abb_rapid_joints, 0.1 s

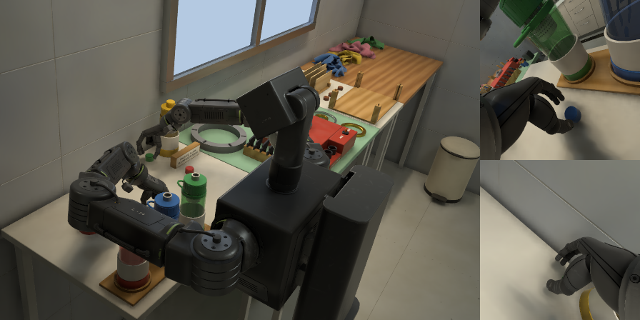R joints 88 51 -99 70 95 -41 12, 658 -309 857, -3 18 -98, 99 15 0, 38, tips 13 14 104, 20 65 106, 5 64 105, -8 34 55, -18 33 50. L joints 88 6 -101 71 128 -66 -77, 457 -101 845, 0 0 -100, 64 77 0, 38, tips 13 -14 104, 19 -65 106, 5 -65 105, -9 -34 55, -18 -33 50. Torso joints 636. Base. Camera -254 817 1736, 39 -77 -51, -85 -52 13
T_ROB_R: MoveAbsJ [87.7,50.9,-98.8,69.7,95.4,-41.4,12.1], vmax, fine, tool0;
T_ROB_R: g_MoveTo 37.5;
T_ROB_R: Set_thumb [12.8,14.3,103.9];
T_ROB_R: Set_index [19.7,64.7,105.6];
T_ROB_R: Set_middle [5.0,64.2,105.2];
T_ROB_R: Set_ring [-8.0,33.7,55.3];
T_ROB_R: Set_little [-17.8,33.0,50.2];
T_ROB_L: MoveAbsJ [88.1,5.7,-101.1,70.7,128.3,-66.0,-76.6], vmax, fine, tool0;
T_ROB_L: g_MoveTo 37.8;
T_ROB_L: Set_thumb [12.8,-14.5,104.4];
T_ROB_L: Set_index [19.5,-65.0,105.6];
T_ROB_L: Set_middle [5.5,-64.8,105.2];
T_ROB_L: Set_ring [-8.8,-34.1,55.1];
T_ROB_L: Set_little [-17.7,-33.1,49.7];
Set_torso [636.0];
Set_base [0.0,0.0,0.0];

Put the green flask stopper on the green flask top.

T_ROB_R: MoveAbsJ [88.8,46.4,-102.3,60.8,89.9,-41.3,12.0], vmax, fine, tool0;
T_ROB_R: g_MoveTo 37.6;
T_ROB_R: Set_thumb [12.9,14.0,103.8];
T_ROB_R: Set_index [19.7,64.6,105.6];
T_ROB_R: Set_middle [5.0,64.9,104.9];
T_ROB_R: Set_ring [-8.0,33.8,55.8];
T_ROB_R: Set_little [-17.4,32.9,49.6];
T_ROB_L: MoveAbsJ [88.1,5.8,-101.1,70.7,128.4,-66.1,-76.6], vmax, fine, tool0;
T_ROB_L: g_MoveTo 37.7;
T_ROB_L: Set_thumb [12.7,-14.5,104.5];
T_ROB_L: Set_index [19.5,-64.9,105.6];
T_ROB_L: Set_middle [5.5,-64.4,105.6];
T_ROB_L: Set_ring [-8.8,-34.1,54.9];
T_ROB_L: Set_little [-17.4,-33.2,49.8];
